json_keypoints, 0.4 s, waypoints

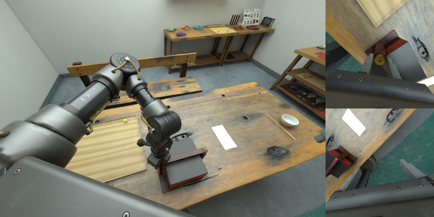R 433 -461 1209, 0 0 -100, 0 -100 0, 110. L 310 88 954, 0 0 -100, 95 -31 0, 37. Base. Head 16 48. Camera 126 22 1546, 64 18 -74, 27 -96 0
{"right": {"points": [433.0, -461.3, 1329.2, 433.0, -396.2, 1209.2, 432.9, -526.2, 1209.2]}, "left": {"points": [310.1, 87.5, 1074.1, 337.1, 78.7, 954.0, 282.8, 96.6, 954.1]}, "base": [0.0, 0.0, 0.000], "head": [0.278, 0.837]}

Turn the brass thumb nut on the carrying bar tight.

{"right": {"points": [432.9, -461.2, 1329.2, 432.9, -396.2, 1209.2, 432.9, -526.2, 1209.2]}, "left": {"points": [310.2, 87.5, 1074.2, 319.7, 84.4, 954.2, 300.6, 90.7, 954.2]}, "base": [0.2, 0.2, 0.000]}
